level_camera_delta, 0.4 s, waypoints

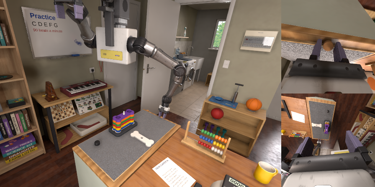R -321 -55 723, 0 100 0, -93 0 38, 94. L 254 740 1208, -19 96 -21, 76 0 -65, 37. Base. Camera 763, 2 39 92, 100 -6 0

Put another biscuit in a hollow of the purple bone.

L500500500500500500491 B500500500
